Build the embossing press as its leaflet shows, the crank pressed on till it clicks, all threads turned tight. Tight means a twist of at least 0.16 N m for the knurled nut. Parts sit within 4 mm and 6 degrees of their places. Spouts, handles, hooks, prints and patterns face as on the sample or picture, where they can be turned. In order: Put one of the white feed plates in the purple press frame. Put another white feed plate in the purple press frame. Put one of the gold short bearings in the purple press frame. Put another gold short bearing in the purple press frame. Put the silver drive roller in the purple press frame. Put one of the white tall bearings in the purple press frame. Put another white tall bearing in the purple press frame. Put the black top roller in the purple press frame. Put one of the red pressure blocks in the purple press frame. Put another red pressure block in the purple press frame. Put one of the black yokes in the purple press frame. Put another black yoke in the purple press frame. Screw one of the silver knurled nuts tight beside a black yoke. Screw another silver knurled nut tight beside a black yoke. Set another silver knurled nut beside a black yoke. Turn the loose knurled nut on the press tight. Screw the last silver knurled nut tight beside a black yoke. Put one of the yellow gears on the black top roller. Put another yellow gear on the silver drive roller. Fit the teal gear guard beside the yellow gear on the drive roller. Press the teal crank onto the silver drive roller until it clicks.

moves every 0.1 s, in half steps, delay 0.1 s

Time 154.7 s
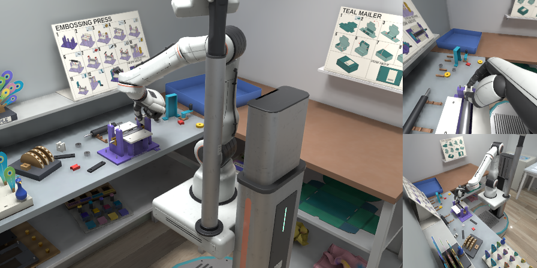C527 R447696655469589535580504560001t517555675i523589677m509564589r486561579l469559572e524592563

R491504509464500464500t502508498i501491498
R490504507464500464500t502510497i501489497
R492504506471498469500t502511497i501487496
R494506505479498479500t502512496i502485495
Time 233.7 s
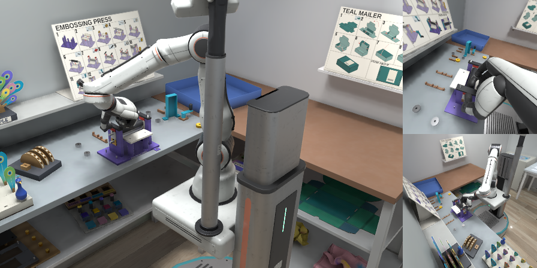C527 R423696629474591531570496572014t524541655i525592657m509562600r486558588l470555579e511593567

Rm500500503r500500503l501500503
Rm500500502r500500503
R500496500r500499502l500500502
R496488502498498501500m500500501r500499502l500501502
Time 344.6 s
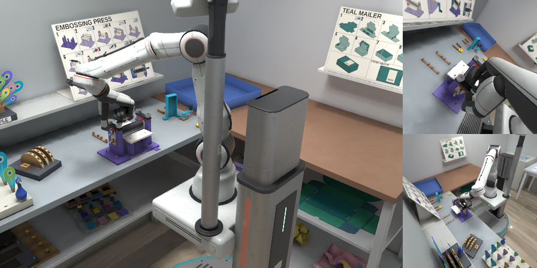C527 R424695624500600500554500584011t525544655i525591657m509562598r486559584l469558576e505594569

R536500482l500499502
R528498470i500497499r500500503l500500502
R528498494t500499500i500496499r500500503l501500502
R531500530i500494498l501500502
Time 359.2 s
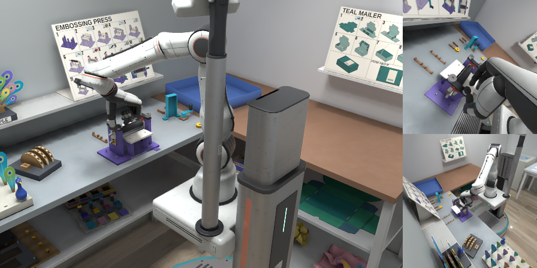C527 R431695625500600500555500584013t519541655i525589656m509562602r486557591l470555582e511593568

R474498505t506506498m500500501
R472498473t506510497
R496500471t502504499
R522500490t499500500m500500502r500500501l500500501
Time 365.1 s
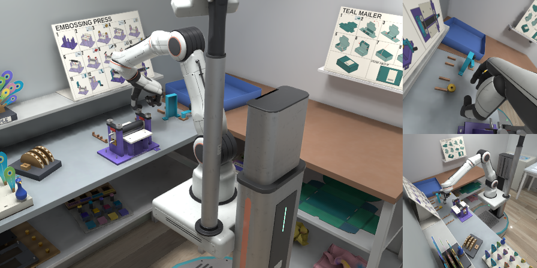C527 R448705693490599513583501556025t523534654i524599656m509561605r486557594l470556584e494601593

R508560538506486504500
R504540523505492502500
R500522509
R498506501
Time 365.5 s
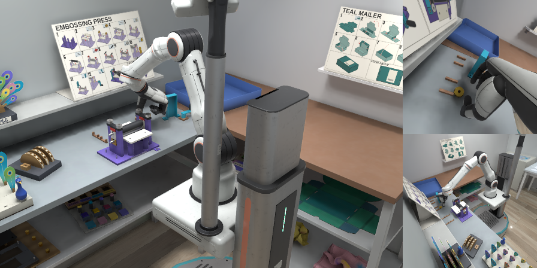C527 R449719701487598515576500565025t523534654i524599656m509561605r486557594l470556584e493603598

hold
hold
hold
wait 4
R496506502500498500500
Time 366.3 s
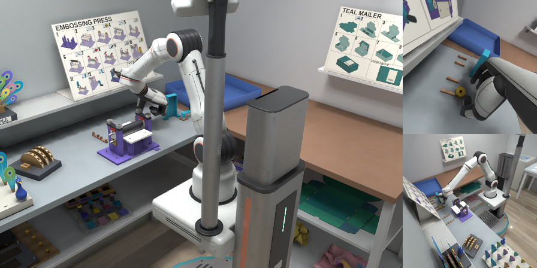C527 R449720702486598516576500565025t523534654i524599656m509561605r486557594l470556584e492604599

R492514506
R486524513500498500500
R483530516
R488532512500498500500
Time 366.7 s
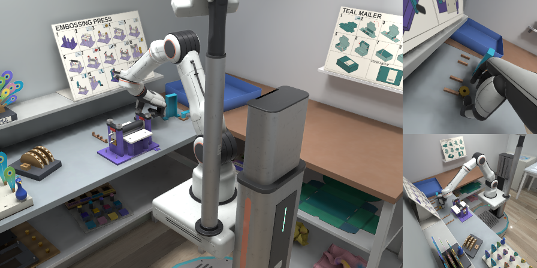C527 R446724704486598515575500566025t523534654i524599656m509561605r486557594l470556584e490605601

R493524508t500505500i500497500
R499514503t501511500i501492500
R500508500t501513500i501488500
R502502499i502488500
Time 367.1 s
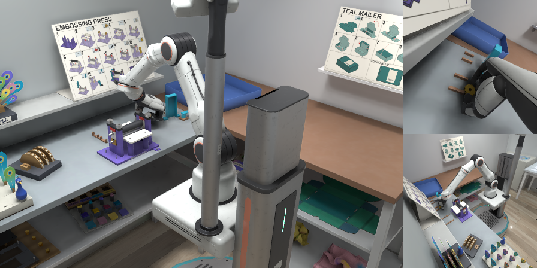C527 R445729706486598515574500567015t524541654i524594657m509561605r486557594l470556584e487608604

Rt499496500i500499499
Rt500500498i501496497m500500497r500500497l500500498
Rt501505496i501493495m500499495r500500496l501500496
Rt501508497i501492496r500500496
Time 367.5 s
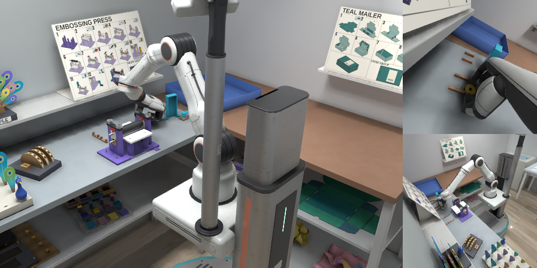C527 R445729706486598515574500567014t524540654i525591656m509561603r486557592l470556583e487608604

Rt501510497i501490497m500500495r500500496l501501496
Rm500500495r500500496l501501496
R500492500m500500496r500501496
R500484500m500500496r500501496l500501497
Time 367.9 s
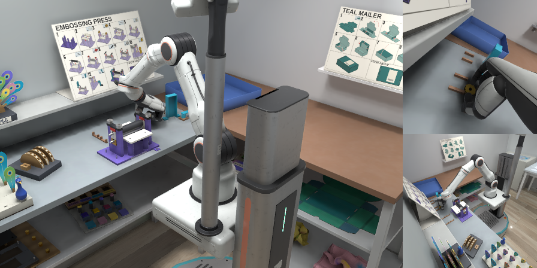C527 R445729706486598515574500567013t524541654i525590656m509561597r486557587l470557578e487608604

R498466490m500500496r500501496l500501497
R495448478m500500496r499501496l500501497
R490426463m500501497r499501497l500501497
R485412452498500501500
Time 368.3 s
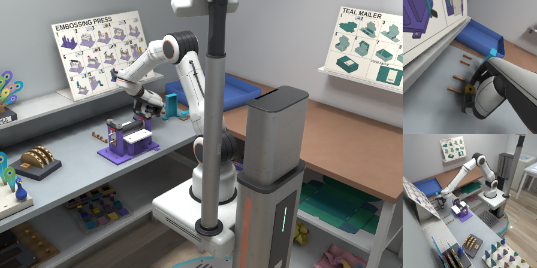C527 R444721703486598516574500567013t524541654i525590656m509561592r486558582l470558574e489606601

R482404445m500502498r500502498l500501499
R481406443497498497500
R480410445493490490500
R480414452489480481500
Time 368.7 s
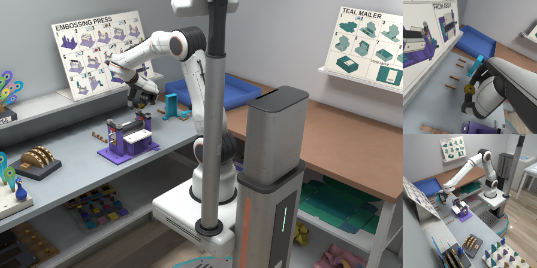C527 R440701691487598515574499568014t524541654i525590656m509563590r486560580l469559572e495600590

R479420453485472472500
R476432452483466466500
R472452443484464464500
R470472433485464461500
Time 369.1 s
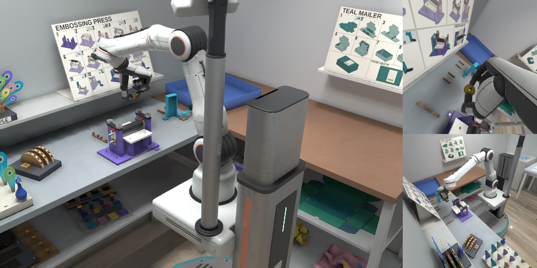C527 R436685680506600504557493582014t524541654i525590656m509563589r486560580l469559572e496598585

R465490422488464459500
R462500416493464459500
R461504410494462457500
R465504408496462458500
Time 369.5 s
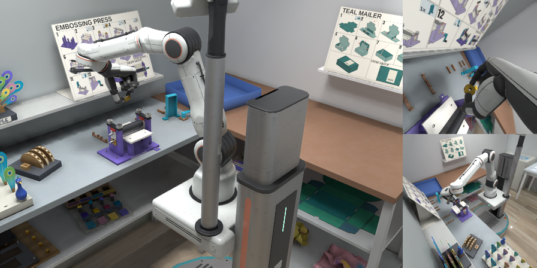C527 R429682663535594503529486595014t524541654i525590656m509563589r486560580l469559572e491599582

R465506408501462458500
R465506408503464459500
R466508406505464458500
R469506407510464458500
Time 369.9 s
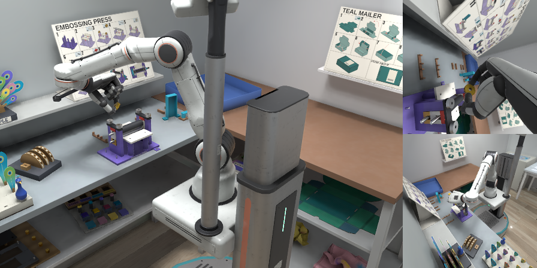C527 R423683644560578519497479598014t524541654i525590656m509563589r486560580l469559572e485600576

R471508406512464459500
R472512409515462460500
R478528427518464463500
R485546443519464465500
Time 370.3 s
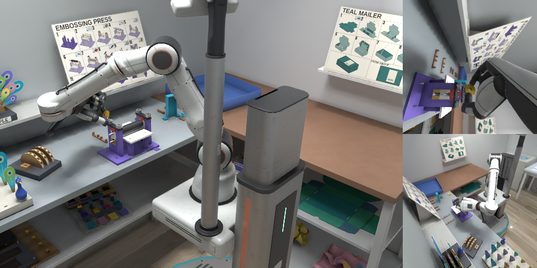C527 R416683626571555545463475589014t524541654i525590656m509563589r486560580l469559572e479603567

R495570465522464466500
R503584483525466469500
R511578500522472475500
R512554508514480483500
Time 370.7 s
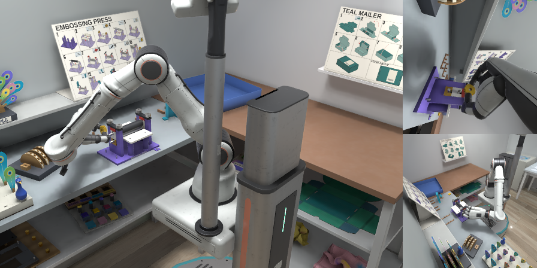C527 R415697621566527570435473571014t524541654i525590656m509563589r486560580l469559572e469608560

R514528511505490491500
R511510510
R508500507
hold
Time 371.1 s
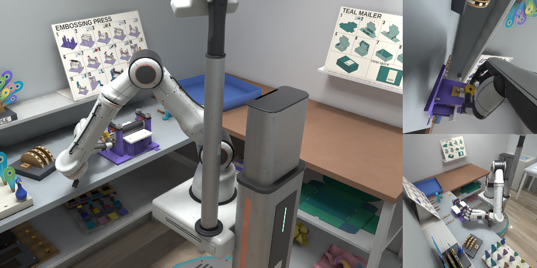C527 R417702623562520575429474566014t524541654i525590656m509563589r486560580l469559572e465611559

hold
R502498499
hold
R503498501
R503498503
R504500505
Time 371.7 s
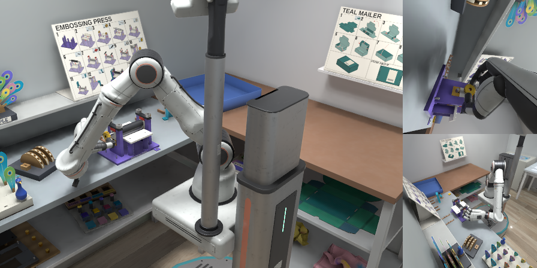C527 R417702623563521575429474566014t524541654i525590656m509563589r486560580l469559572e466611560

R504500505
R507498506
R510498507
R510498508
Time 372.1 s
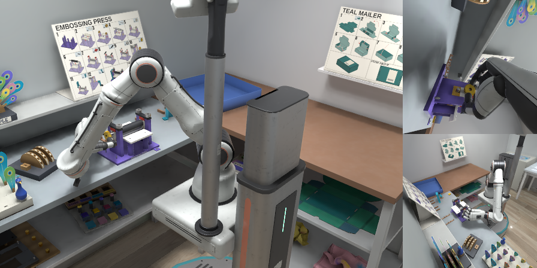C527 R418702624563521575429474566014t524541654i525590656m509563589r486560580l469559572e466611560

R509498509
R509498509
R510498508
R510498508
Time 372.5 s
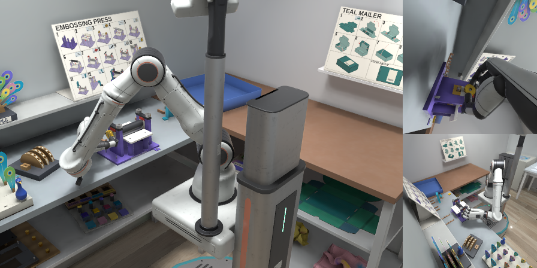C527 R420702626563521575429474566014t524541654i525590656m509563589r486560580l469559572e467610561

R509498509
hold
hold
hold
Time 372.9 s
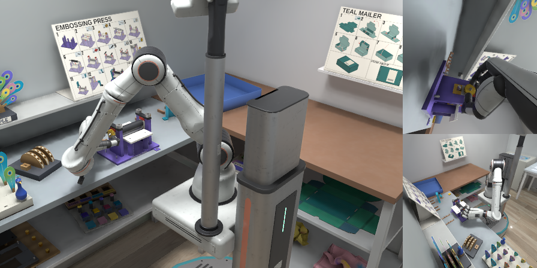C527 R421702627563521575429474566014t524541654i525590656m509563589r486560580l469559572e468609562

Rt501505499i501495498
Rt500499500i500499500
Ri500501500
R504500500t500499500i500502500
Rt500499500i500502500
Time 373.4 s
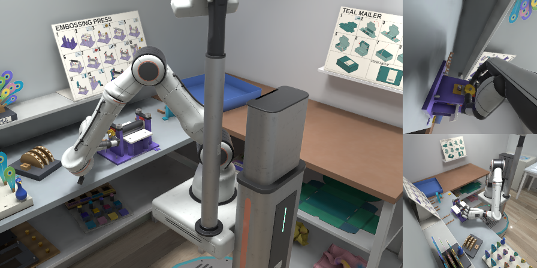C527 R421702627563521575429474566016t524539654i524591657m509563589r486560580l469559572e468609562

Rt500497500i500503500
Rt499494500i499507500m500499506r500500504l501498503
Rt499496500m500499508r500498505l501497505
Rm500500509r500496506l501497508
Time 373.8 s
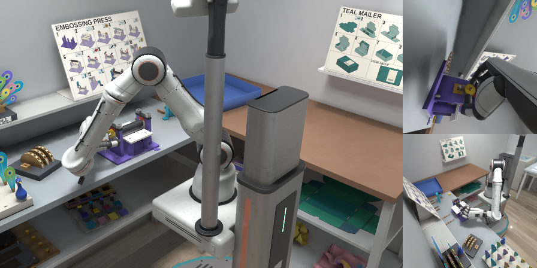C527 R421702627563521575429474566022t524536654i524596657m509563591r486560581l469559573e468609562

Rm500500509r500498508
R499496498m500500507l500500504
R496492495r500501505l500500503
R494476492496500502500m500500502r500500503
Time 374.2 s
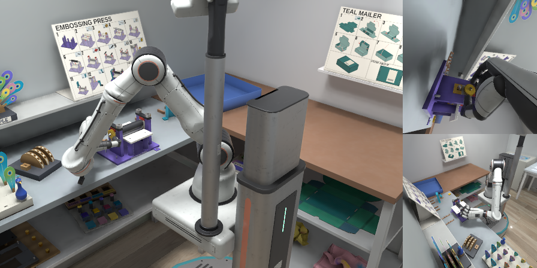C527 R421702627563521575429474566025t523534654i523599657m509562603r486557590l470556581e468609561

R493452490488498503500l501500502
R497424493482494504500
R501400497476492504500
R511398506474492505500
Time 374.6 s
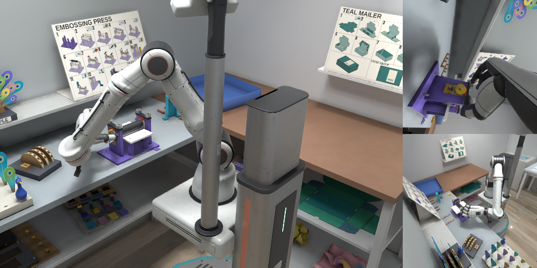C527 R419693625561527575428478566025t523534654i523599657m509562605r486557593l470556584e477603562

R523408518472492506500
R542434534472492506500
R561460553474492505500
R578480566474492505500r500500501
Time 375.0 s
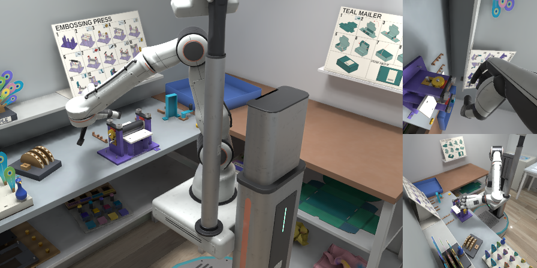C527 R423675629555544571425489565025t523534654i523599657m509562605r486557593l470556584e504594565

R582490570474492505500
R583494572474492505500
R587494577474490505500
R583494572474492505500
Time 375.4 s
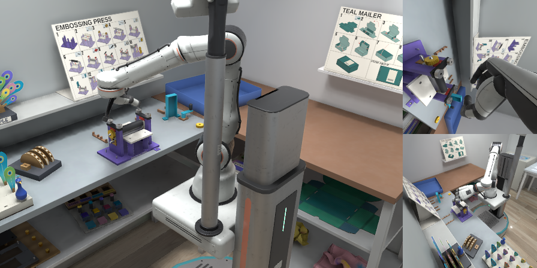C527 R440674643550559563421500562025t523534654i523599657m509562605r486557594l470556584e529593563

R580494569475492507500t500499500
R574496566476492506500
R572496562481494506500
R568496559482496508500
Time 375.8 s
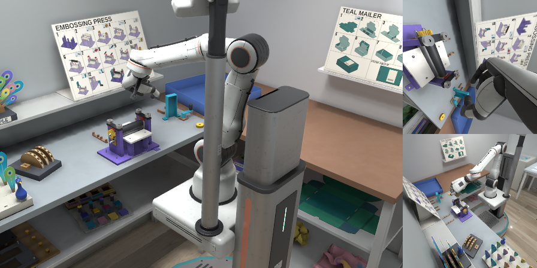C527 R456674657544572553418509556026t523534654i523599657m509562605r486557594l470556584e540596551

R567496560483496510500
R563496557484496509500
R565498556484496509500
R563504557483498512500
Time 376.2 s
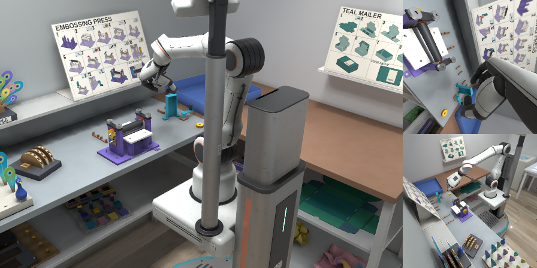C527 R470673669538581544415511552026t523533654i523599657m509562605r486557594l470556584e534596545

R560514556483498512500
R563532557482496515500
R562552555481496515500
R559566552481498515500
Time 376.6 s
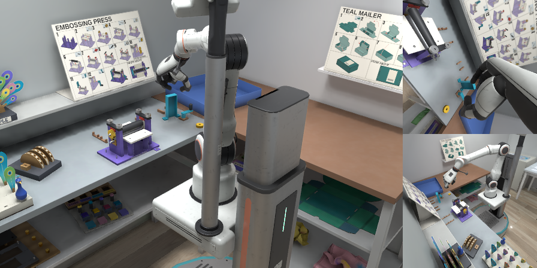C527 R483677681528590533413510548026t523533654i523599657m509562605r486557594l470556584e524594551

R556576551481498517500
R556580551481498517500
R556580551481498517500
R555580550481498515500
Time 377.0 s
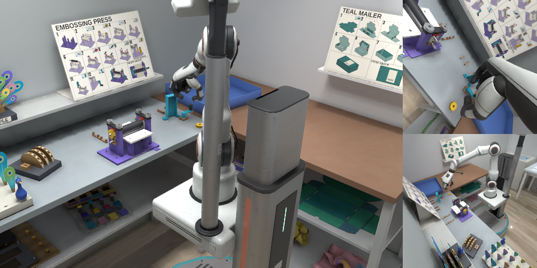C527 R495693691516597519411505546026t523533654i523599657m509562605r486557594l470556584e520593572

R555580548481498515500
R547574540484500514500
R539568533488500512500
R521546517494500507500
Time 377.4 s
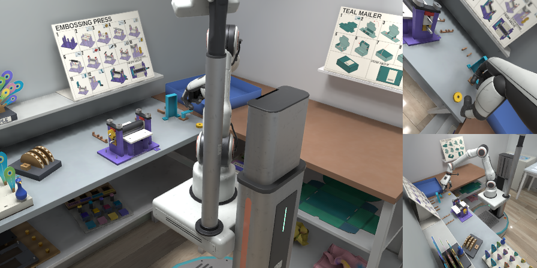C527 R506711701503600504410501544026t523533654i523599657m509562605r486557594l470556584e524599598

R509526505496500502500
R501510497500500500500
hold
hold
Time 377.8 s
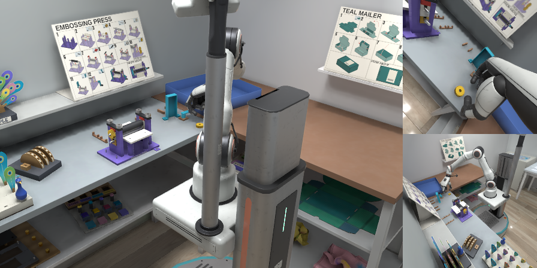C527 R509719703499600500410499544026t523533654i523599657m509562605r486557594l470556584e527602606

hold
hold
hold
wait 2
R498508495
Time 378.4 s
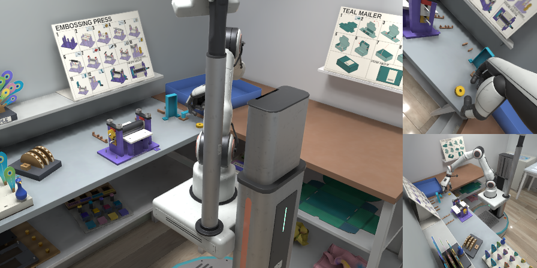C527 R509719703500600500410499544026t523533654i523599657m509562605r486557594l470556584e527602605

R495518489
R493530484
R492534482499500498500
R493534485
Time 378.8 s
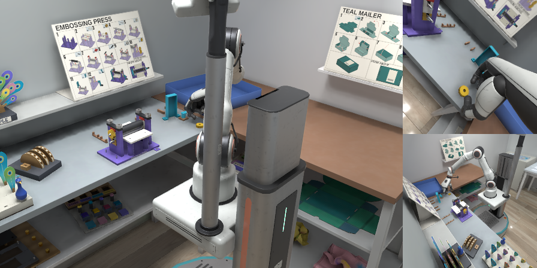C527 R508724701500600500410500544026t523533654i523599657m509562605r486557594l470556584e527602606

R494526492t501504500i501497499
R498516496t501510500i501491500
R499506498t501513500i501488500
Ri501488500
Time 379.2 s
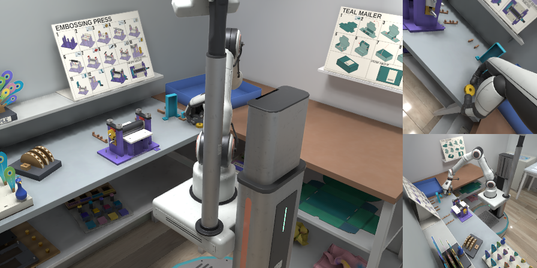C527 R507729700500600500410500544016t524540654i524593657m509562605r486557594l470556584e526603607

R499500498t500496500i500499499
Rt500500497i501495496m500500497r499501497l500500498
Rt501505496i502492495m500499495r500500496l500500496
Rt501508497r500500496l501501496
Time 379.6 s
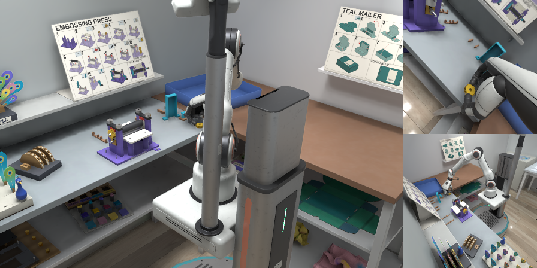C527 R507729700500600500410500544015t524539654i525590656m509562603r486557592l470556583e526603608

Rt501511497i501490497m500500495r500500496l501501496
Rm500500495r500500496l501501497
R501492497m500500496r500501496l500501497
R501484497i502490496m500500496r500501496l500501497
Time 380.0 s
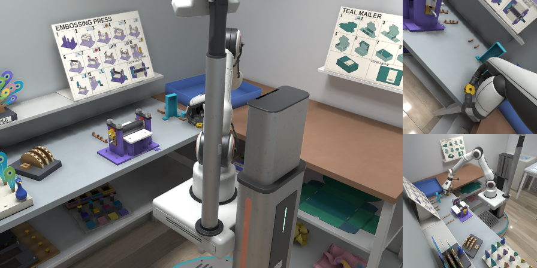C527 R507729700500600500410500544013t524541654i525590656m509561597r486557587l470557578e526603608

R491468491m500500496r500501496l500501497
R478450481m500500496r499501496l500501497
R464432468m500501497r499501497l500501497
R452420458
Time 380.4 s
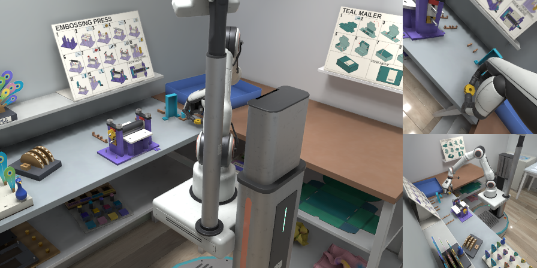C527 R504721697500600500410500544013t524541654i525589656m509562592r486558582l469559574e525601603

R447414451501500502500m500502498r500502498
R442412449
R442412449499500498500
R442412449502498495500
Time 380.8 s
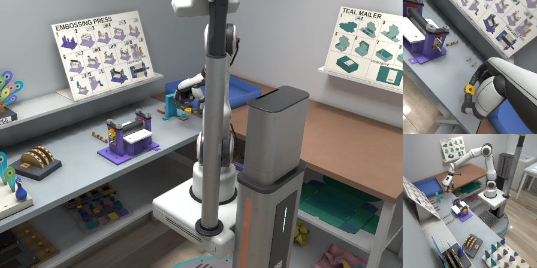C527 R493703687500600501410499544014t524541654i525589656m509564589r486560580l469559573e521595586

R440418446508498488500
R438428445512496479500
R429444440516494473500
R428466438518494472500
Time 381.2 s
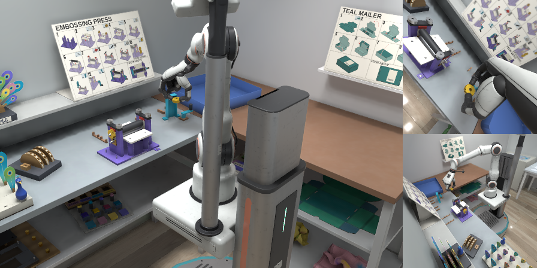C527 R480686676513599509410507543014t524541654i525589656m509564589r486560580l469559572e520592565

R427486436519494474500
R428496438520496476500
R431502439518496477500
R430502437518496477500
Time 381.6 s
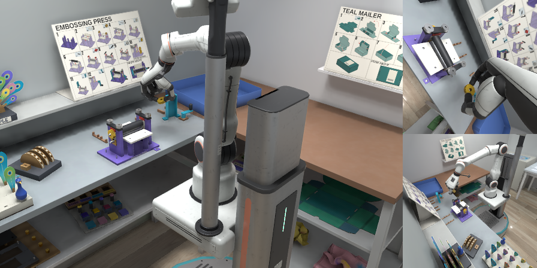C527 R465683664532591525411520541014t524541654i525589656m509564589r486560580l469559572e527594553

R432502441519496478500
R432504441517494479500
R432506441518494477500
R429504440520496476500
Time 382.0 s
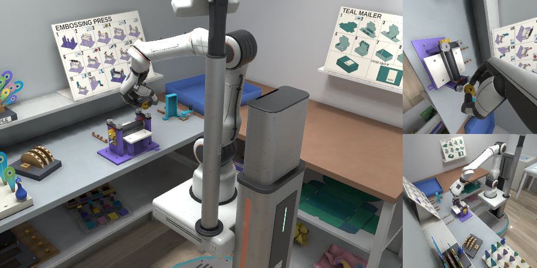C527 R451683651546580538414529541014t524541654i525589656m509564589r486560580l469559572e531594556

R422506434522496475500
R418506430523494474500
R416508426524494471500
R415508424525494469500
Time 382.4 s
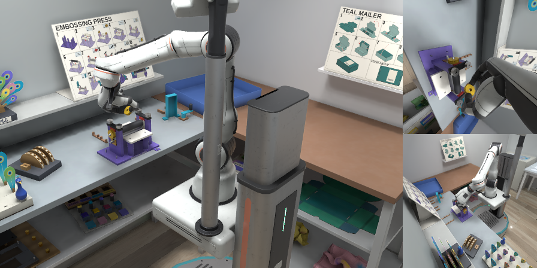C527 R434683637558562553419538545014t524541654i525589656m509564589r486560580l469559572e521592565

R420514429525494469500
R426524434525494469500
R445548452526494471500
R467574471526496471500
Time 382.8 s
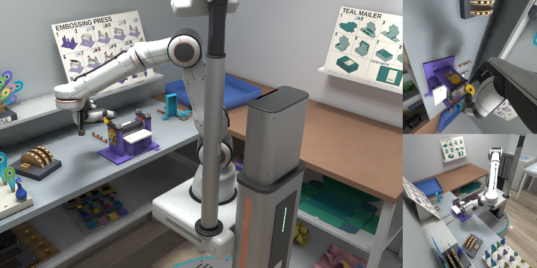C527 R417686623566536566426546550014t524541654i525589656m509564589r486560580l469559572e495596566

R488598488528496470500
R499608498527494472500
R510590507521494478500
R515568513514496483500
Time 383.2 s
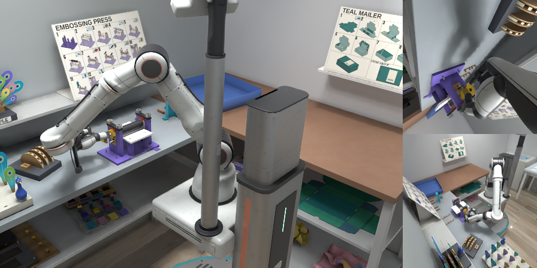C527 R414705620568508573434549557014t524541654i525589656m509564589r486560580l469559572e470608562

R515536513507498492500
R511510510
R507498506500500500500
R505498502
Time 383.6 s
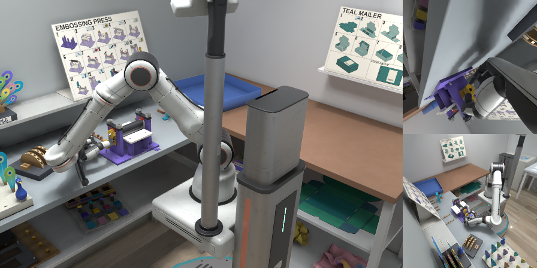C527 R416711623568500574436550559014t524541654i525589656m509564589r486560580l469559572e462614562

hold
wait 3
R503498503
hold
R505498502
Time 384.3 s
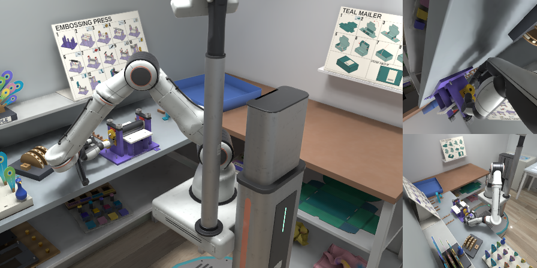C527 R417711623568499573437550559014t524541654i525589656m509564589r486560580l469559572e462614562

hold
hold
hold
R503498501504500505500
R503500501515502513500
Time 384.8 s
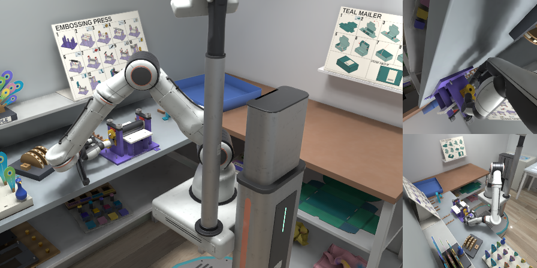C527 R417711623568499573437550559014t524541654i525589656m509564589r486560580l469559572e462614562

R503500503517502514500
hold
R506498504t502510497r499501499
R510498507
